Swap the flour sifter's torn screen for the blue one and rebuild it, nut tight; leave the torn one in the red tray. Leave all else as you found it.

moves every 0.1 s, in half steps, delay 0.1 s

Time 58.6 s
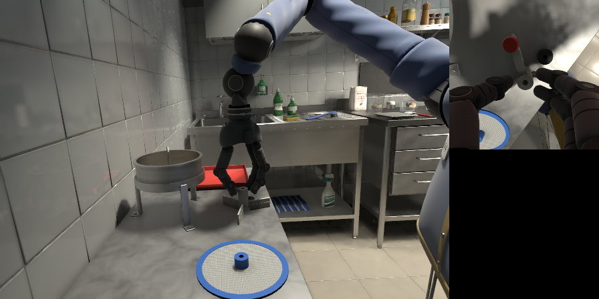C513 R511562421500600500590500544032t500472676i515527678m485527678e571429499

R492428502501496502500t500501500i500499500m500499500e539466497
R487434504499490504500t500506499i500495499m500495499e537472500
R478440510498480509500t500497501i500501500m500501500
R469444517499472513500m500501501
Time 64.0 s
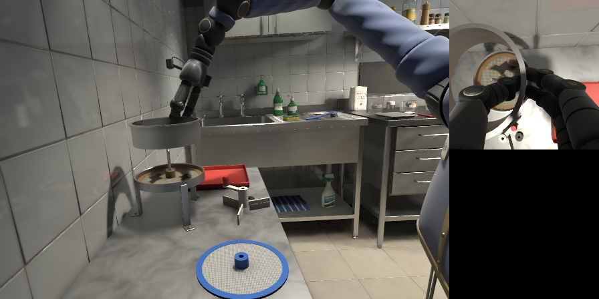C513 R466521445456589489506515599000t500490676i515507677m485509677e597421509

R520444411501522498500
R518460401499524498500
R514484394499524498500e459466429
R509504393499522498500e449470423
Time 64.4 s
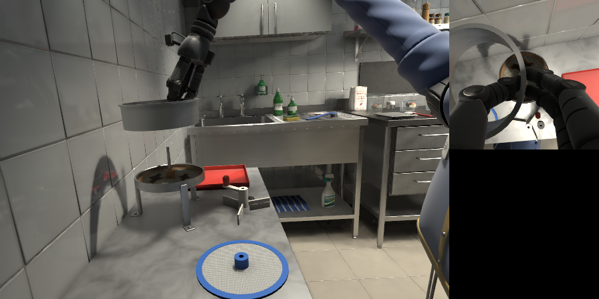C513 R470508430456590495519515597000t500490676i515507677m485509677e594411496

R504526397499522498500e439480424
R500544404498524499500e432492428
R500562413498524501500
R499572423498522501500
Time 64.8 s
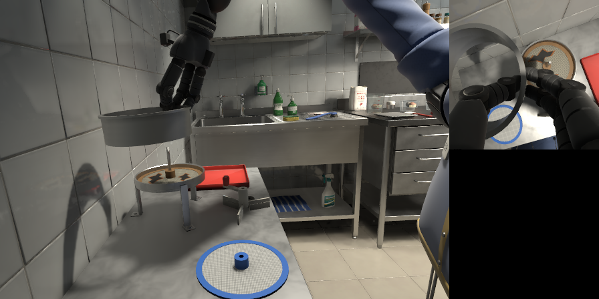C513 R471513406458591504539514591000t500490676i515507677m485509677e582405478

R500580434498522501500
R501588444499524502500e423524433
R505594459501524502500e428528437
R511596472501524502500e429536449
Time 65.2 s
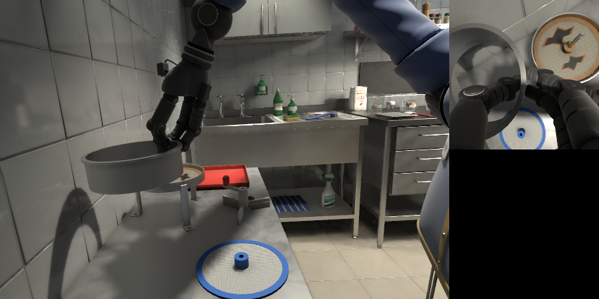C513 R471531392459590511554514583000t500490676i515507677m485509677e565408462

R513598480499522504500e431542455
R514600484499522504500e432546457
R513594488499518504500e437548462
R508582491501512502500
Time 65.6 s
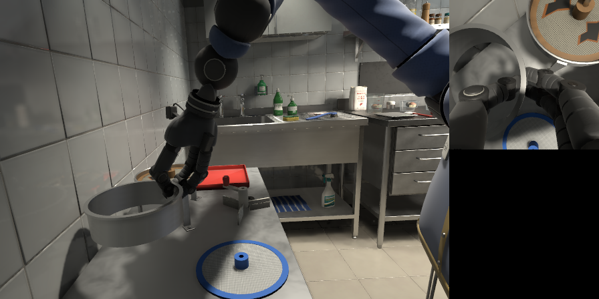C513 R473553388460590519568515572000t500490676i515507677m485509677e550416451

R505562495
R503544497
R503528497499500502500
R503518497
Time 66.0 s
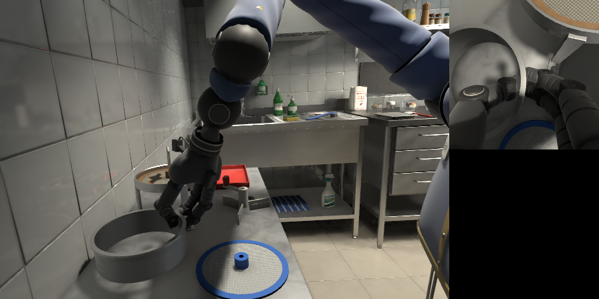C513 R474568387461589522572515568000t500490676i515507677m485509677e541424446

R501506498
hold
hold
Rt500525486i500481490m500479490
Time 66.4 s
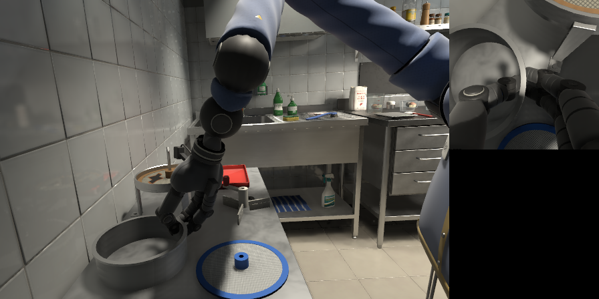C513 R474571387460589521571515568000t500490676i515507677m485509677e539426446

Rt500509496i500493497m500493497
Rt500499500i500501500m500501500
Rt500498500i500502500m500502500
Rt500497500i500503500m500503500
Rt500497500i500504500m500504500
Rt500487500i500514500m500512500
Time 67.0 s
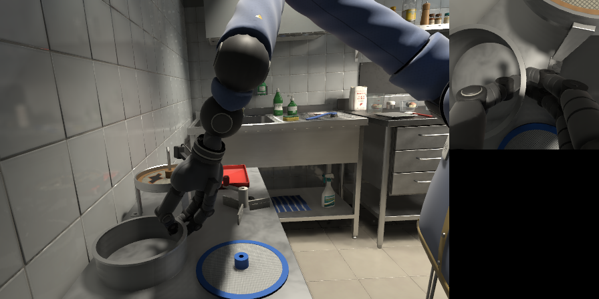C513 R474571387460589521571516568003t500486676i515510677m485512678e540426446

Ri500515500m500512500
R501498498502498499500
hold
R499494498500500500500t500496500i500505500m500505500
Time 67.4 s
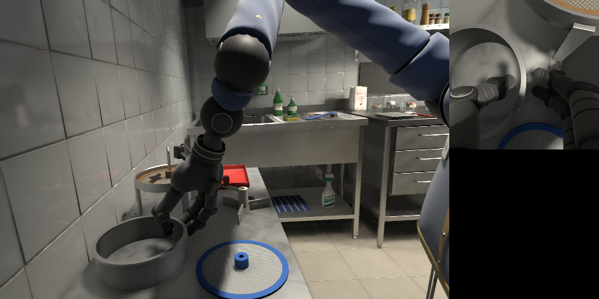C513 R474571387460589521571515569028t500474676i515524677m485524678e540426446

R499476498t500495500i500505500m500505500
R501456498e522476504
R503440497e531468506
R501428498499500498500e535468513
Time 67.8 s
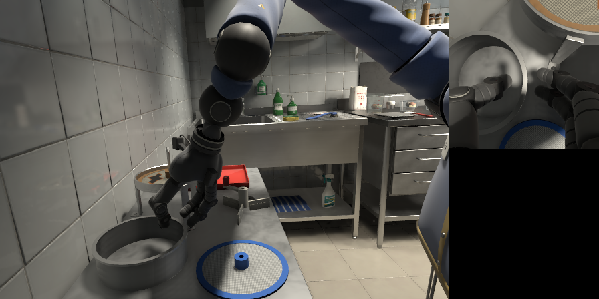C513 R474565387460589521571516569037t500469676i515529678m485529678e542423447

R500414500497496490500e544466529
R499402504495494481500e549468542
R497400520491492477500e553474554
R496406537491492476500
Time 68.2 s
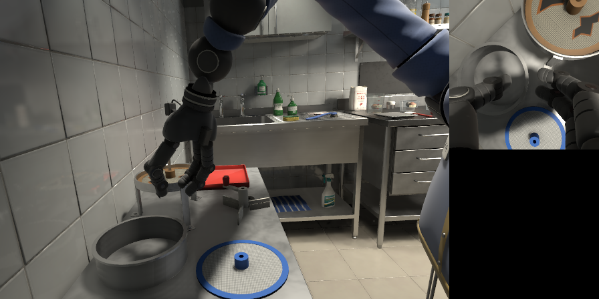C513 R474546388468593517570511570038t500469676i515529678m485529678e552414452

R492416559491490476500
R487430572491490476500
R480446585490492478500
R474460591490492478500e518508541
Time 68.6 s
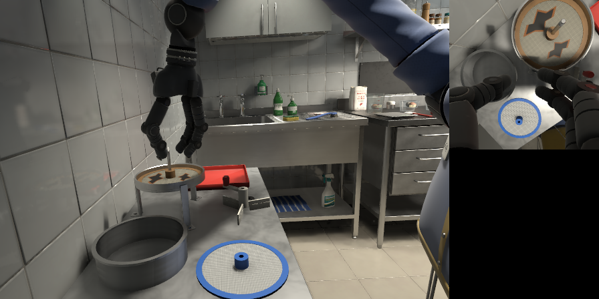C513 R473530401483598509566505575038t500469676i515529678m485529678e563411465

R467478588492490477500
R465490581493492481500
R468506561494496487500
R475518543498498494500
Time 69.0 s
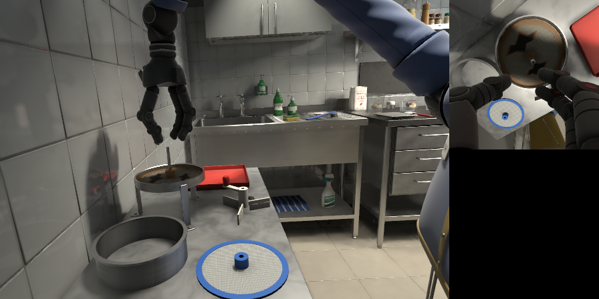C513 R466526420498600500562501579038t500469676i515530678m485529678e564414472

R489538520501498498500
R499558502
R501570498
R499570498
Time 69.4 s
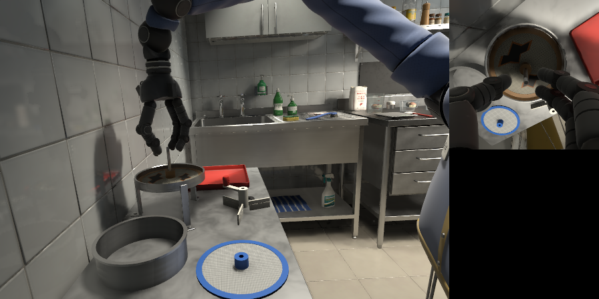C513 R463536424501600500561500579038t500469676i515530678m485529678e560419474

R501558498e479528512
R501542498
R501526496
R501516498
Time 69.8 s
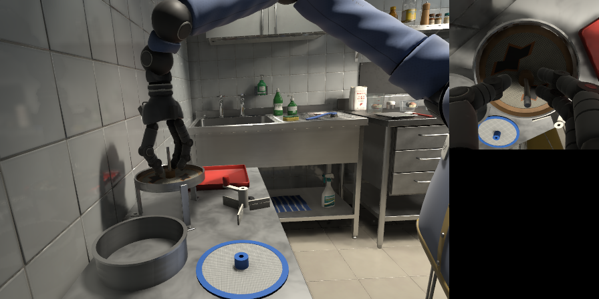C513 R463548424500600500561500579038t500469676i515530678m485529678e555425477

R501508498
hold
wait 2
Rt500508500i500493500m500493500
Rt500511500i500489500m500489500
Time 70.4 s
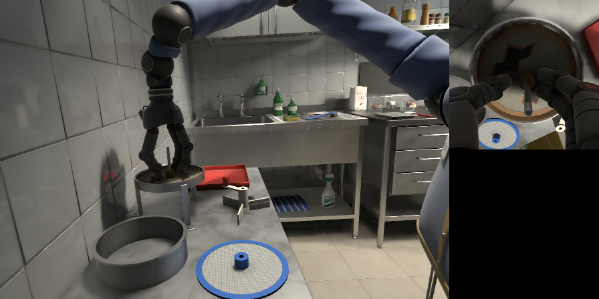C513 R463550424500600500561500579038t500469676i515530678m485529678e554426477

Rt500511500i500489500m500489500
Rt500503500i500497500m500498500
Rt500503499i500498499m500498499
Rt500508497i500495498m500494498
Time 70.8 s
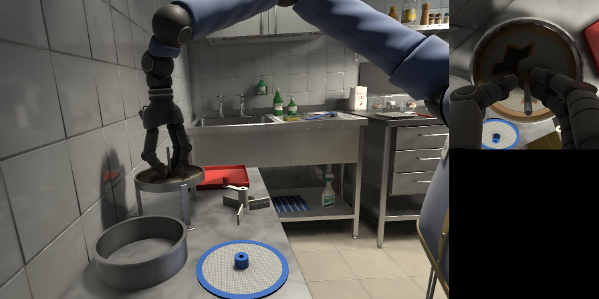C513 R463550424500600500561500579018t500479676i515520678m485520678e554426477

Rt500511495i500492497m500491497
hold
Rt500507498i500495499m500494498
hold
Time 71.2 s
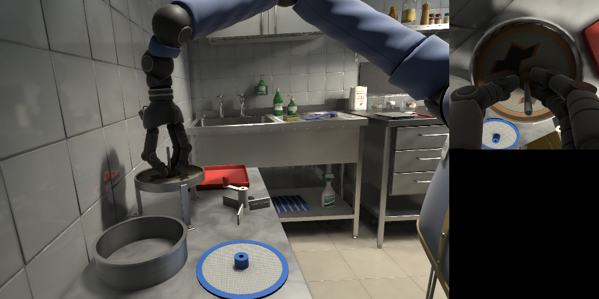C513 R463550424500600500561500579014t500482675i515518677m485519677e554426477

R501494498
R501474498
R501452498
R503438497
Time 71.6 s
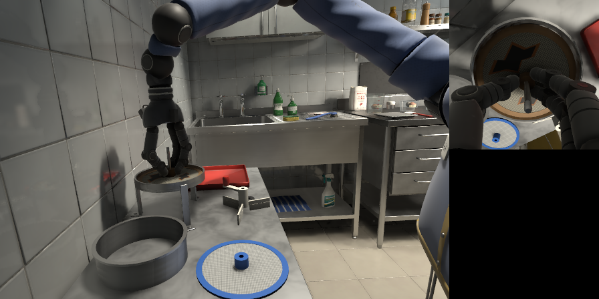C513 R463548424500600500561500579014t500482676i515518677m485519677e555425477

R501430498
R501428498t500508497i500494498m500492498
R502430499t500510497i500493498m500491498
R505438505t500511496i500492497m500490497e521472486
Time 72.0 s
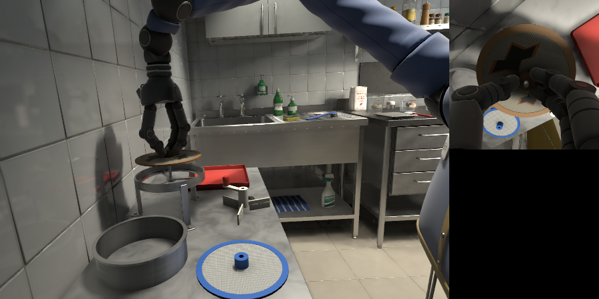C513 R463534424500600500561500579014t500482676i515518677m485518677e560419475

R511446518500502500500t500512495i500491497e526474495
R522460548500506500500m500490496
R532476576500510500500
R541494592500514500500
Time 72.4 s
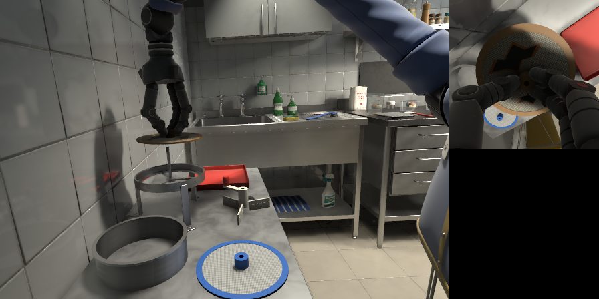C513 R466523429500600500563500578013t500483676i515517677m485518678e567413475

R542510596502516499500
R541526594502516499500e540518561
R540538588502516499500e536524562
R539548585502516499500e532530562
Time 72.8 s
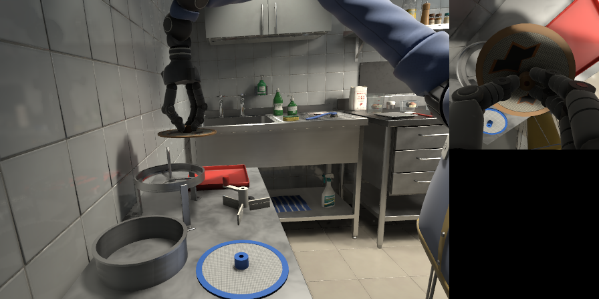C513 R473524448500600500570500572012t500483675i515517677m485518677e578415489

R536556581500516500500e524552576
R535566579499516498500e518570584
R533572574502516499500e517564574
R532576568502516499500e517554560
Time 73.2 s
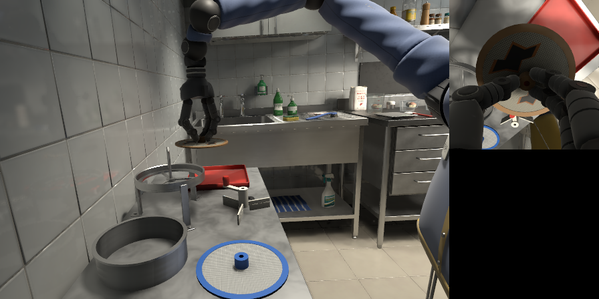C513 R482538469500600499579501562012t500483675i515517677m485518677e584425505

R528576563502514499500e517550551
R527580557500514500500e513568559
R523576552500512500500e510580564
R517562539502508499500
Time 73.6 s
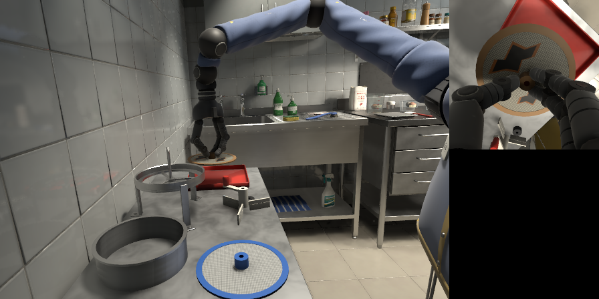C513 R488555483500600500585500552012t500483675i515517677m485518677e588437518

R512546521
R506522507
hold
hold
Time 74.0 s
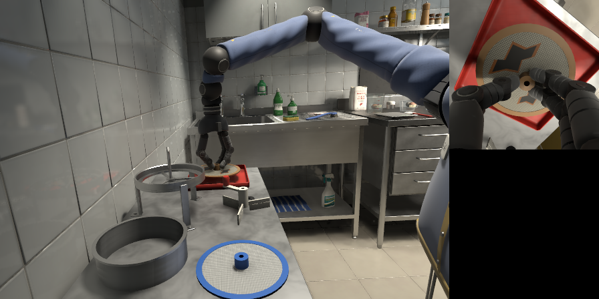C513 R491566490500600500587500549012t500483675i515517677m485518677e589446524

hold
hold
R501510498
R503524495
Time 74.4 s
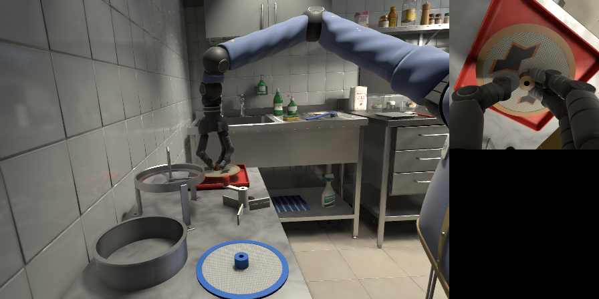C513 R490567490500600500587500549012t500483675i515517677m485518677e589446524

R503528495
R501524498
R501516498
R501510498
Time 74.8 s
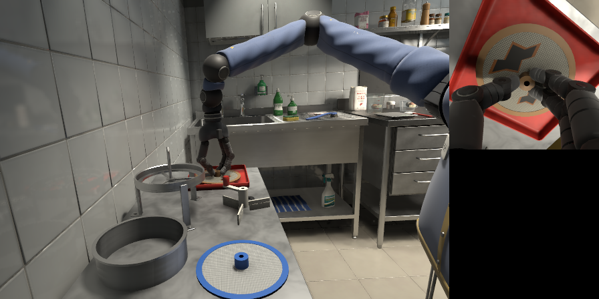C513 R491573489500600500587500549012t500483675i515517677m485518677e587449525

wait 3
Rt500505498i500496499m500494498
R501496498t500499500i500499500m500499500
Rt500499500i500502500m500502500
Rt500498500i500503500m500503500
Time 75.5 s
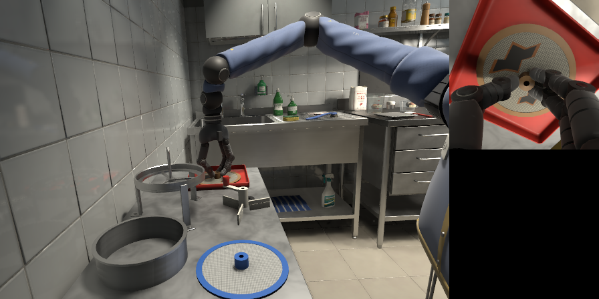C513 R491574489500600500587500549015t500481676i515518677m485518678e587450526

Rt500497500i500504500m500504500
Rt500491500i500509500m500508500
Rt500491500i500509500m500509500
Rt500493500m500506500
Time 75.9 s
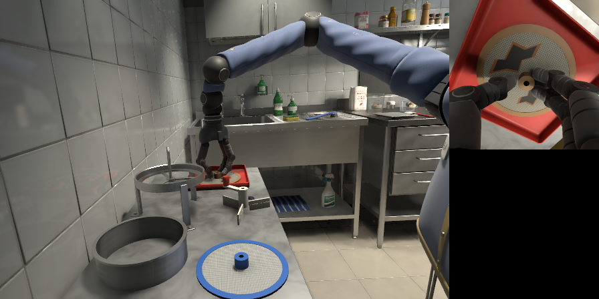C513 R491574489500600500587500549023t500477676i515522677m485523678e587450526

Ri500503501
R501494498t500496501i500504501m500504501
R501478498t500495500i500505500m500505500
R503458495i500504500m500504500
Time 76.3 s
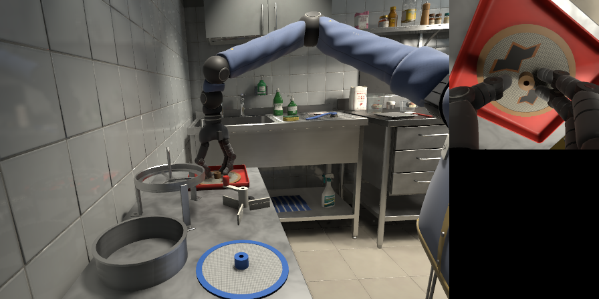C513 R491573489500600500587500549039t500469676i515530678m485530678e587450526

R507448481501498502500t500497500
R514448463499496504500e519476495
R522452440501492512500e534476501
R529454419504486520500e544482508
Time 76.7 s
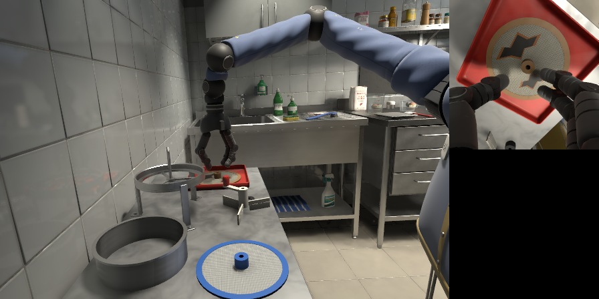C513 R492564486499600500586501551045t500465676i515533678m485533678e591445525

R532458410503482524500e547486512
R531460404504480528500
R530464400506480529500
R527472399506482527500
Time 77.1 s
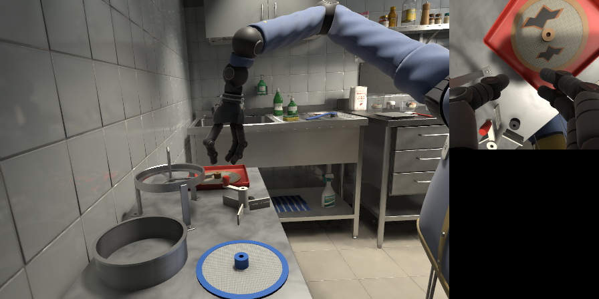C513 R499554465478597503576516562046t500465676i515533678m485533678e600440526

R525476397507482525500e500478485
R522478396507480519500e484470473
R520482395507480510500e466466460
R516486396505482503500e454464449
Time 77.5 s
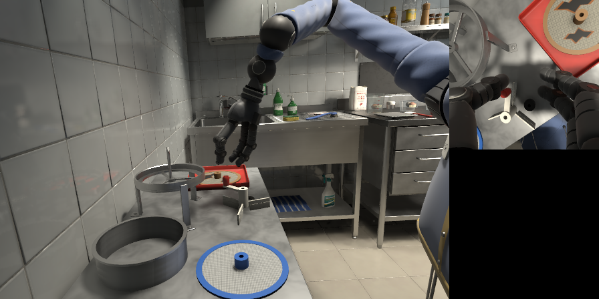C513 R503550446463593504565523572046t500465676i515533678m485533678e599434521

R515490394506482500500e446462441
R515494394506480498500e442464433
R512500395506480498500e439468430
R509502393507482496500
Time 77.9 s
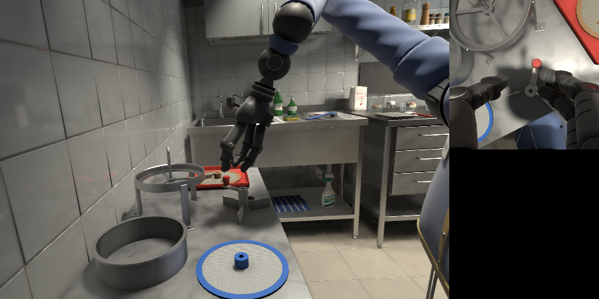C513 R507548421461592504553519583046t500465676i515533678m485533678e587424506

R507506394505482490500
R503510395503480480500e431492424
R501516396503480474500e426498423
R497518395502480470500e424508422
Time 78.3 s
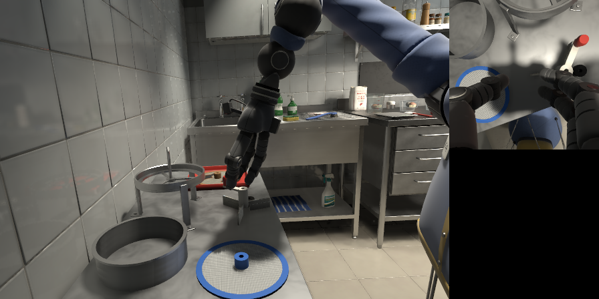C513 R508551398470595503542511590046t500465676i515533678m485533678e571418487

R496524397499480469500e421520427
R494528400499482469500e420528429
R492530405499484473500e423532428
R492534413498486480500e431536434
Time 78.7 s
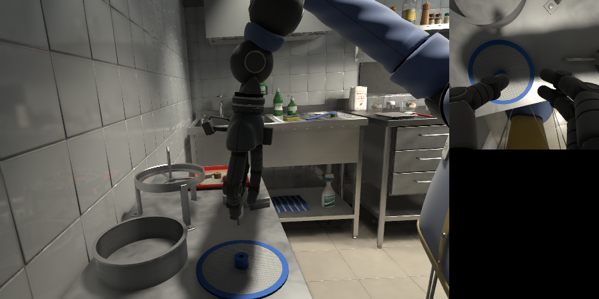C513 R507557377492600501530501595046t500465676i515533678m485533678e554420469

R493532433497492488500e446532451
R498528455498498494500
R499514475
hold
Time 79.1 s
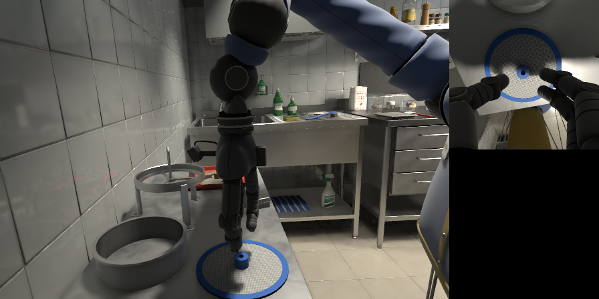C513 R506563364500600500526499597046t500465676i515533678m485533678e543426456

R499498498
hold
hold
hold
R501516496t500505500i500495500m500495500
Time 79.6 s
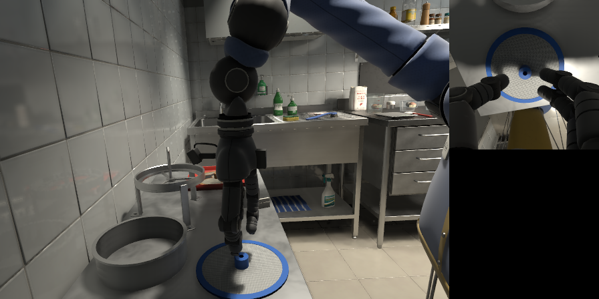C513 R506563364500600500526500597046t500465676i515533678m485533678e542427455

R501534496
R501542496t500505500i500495500
R501538496t500505500i500495500m500495500
R501530498t500505500i500495500
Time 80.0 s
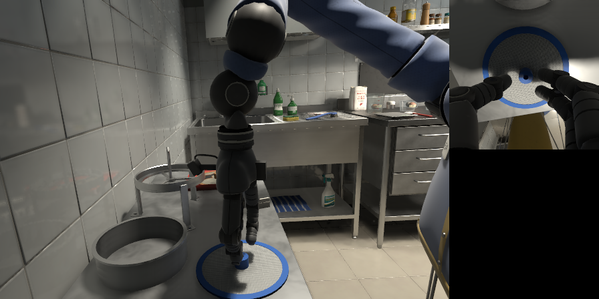C513 R506570363500600500526500597037t500470676i515529678m485529678e538431454

R501518498t500505500i500495500m500496500
R503510497t500505500i500495500m500495500
Rt500505500i500495500
Rt500505500i500495500m500496500
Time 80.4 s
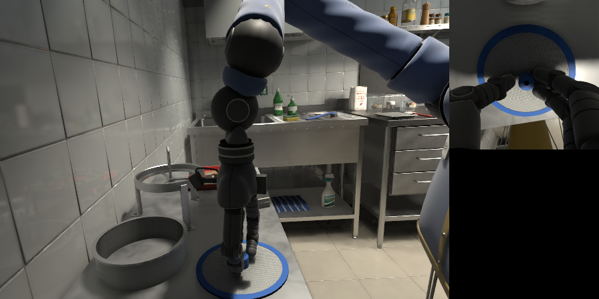C513 R506575363500600500526500597025t500476676i515523678m485524678e536434454

Rt500504500i500495500m500495500
Rt500504500i500495500
Rt500499500i500499500m500495500
Rt500502499i500498499m500499499
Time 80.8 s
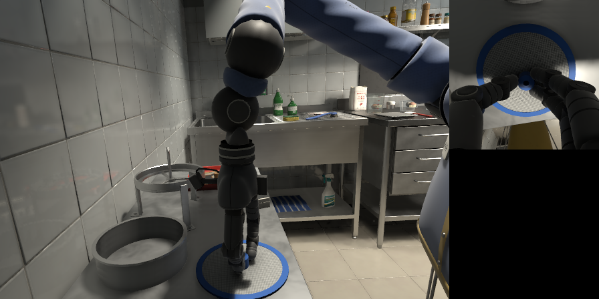C513 R506575363500600500526500597016t500480677i515518679m485519678e536434454

Rt500508497i500494498m500495498
Rt500514495i500491497m500492497
Rt500510496i500492497m500494498
R499494498t500510496i500491497m500493498
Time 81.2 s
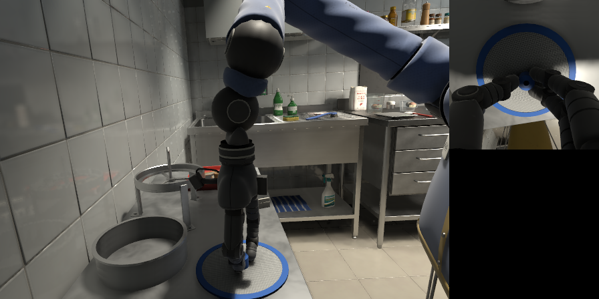C513 R506575363500600500526500597013t500482676i515517678m485517677e536434454

R499474498e514484504
R500448500e527470509
R497420505500504500500e540458518
R491400513500510500500t500511496i500490496m500492497e549452526
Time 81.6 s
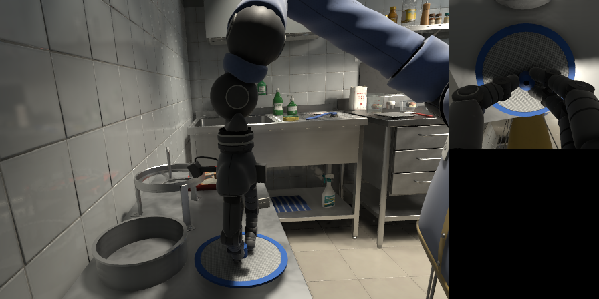C513 R506569363500600500526500597013t500482676i515517678m485517678e539430455

R480396526500514500500t500512495i500489496m500491497e554454530
R473400537500514500500t500513495i500488496e552460531
R464408550500514500500m500490497e551464533
R458416558502514499500e546470531
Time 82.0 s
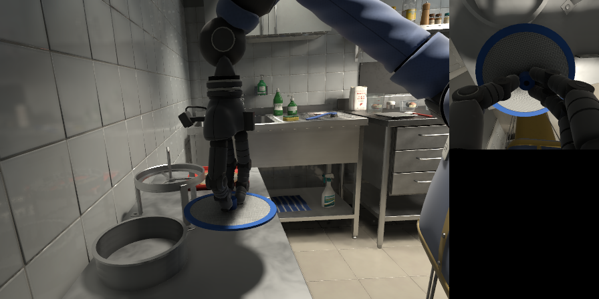C513 R501546370499600499535501594012t500482676i515517678m485517678e550420461

R454428565502514499500e539478526
R447434571502514499500e536482525
R445446576500514500500e529488523
R442454581500514500500
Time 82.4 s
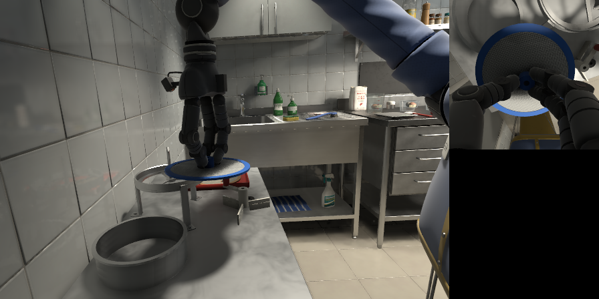C513 R490531386500600499545501589012t500482676i515517678m485517678e560414467

R443464583502514499500
R439470586502514501500
R437478586502514501500
R439488586502514501500
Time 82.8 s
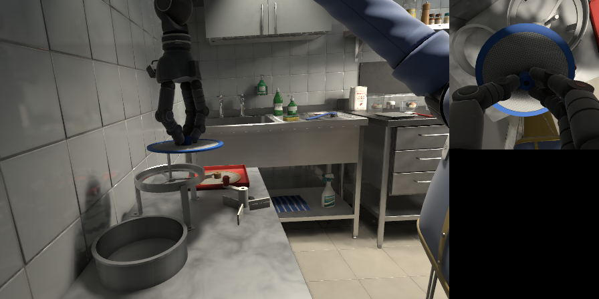C513 R477524405500600499554501584012t500482676i515517678m485517678e564414472

R444498580502512501500e491510505
R449506571502510501500e488512501
R462514550
R479520527
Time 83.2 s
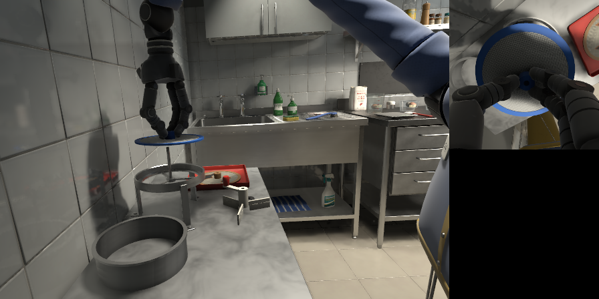C513 R465524422500600499561501579012t500482676i515517678m485517678e563416474

R491514511
hold
hold
hold
